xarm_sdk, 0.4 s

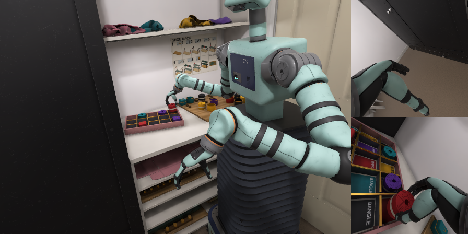R 295 -551 88, 0 0 -100, 66 -75 0, 51, tips 12 7 105, 18 71 105, 3 70 105. L 417 310 162, 0 0 -100, -100 0 0, 81, tips 13 10 103, 18 -89 104, 3 -90 105. Base. Camera 554 799 590, -18 -90 -40, -97 24 -9
right.set_servo_cartesian([294.6, -550.8, 87.8, -179.9, 0.0, 41.2])
right.set_gripper_position(535)
right.move_thumb(12.4, 7.0, 104.7)
right.move_index(17.5, 70.6, 105.3)
right.move_middle(3.1, 70.1, 105.0)
left.set_servo_cartesian([417.2, 309.6, 162.5, 179.9, 0.0, -90.0])
left.set_gripper_position(850)
left.move_thumb(12.7, 10.3, 103.3)
left.move_index(17.8, -89.0, 104.3)
left.move_middle(3.5, -89.5, 105.2)
base.move(0.0, 0.0, 0.0)

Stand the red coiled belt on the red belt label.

right.set_servo_cartesian([294.0, -550.3, 56.4, -179.7, -0.3, 41.2])
right.set_gripper_position(382)
right.move_thumb(14.1, 31.9, 100.8)
right.move_index(16.9, 53.8, 103.3)
right.move_middle(3.5, 60.7, 103.3)
left.set_servo_cartesian([417.0, 309.6, 162.7, 180.0, -0.1, -90.0])
base.move(0.0, -0.2, 0.0)
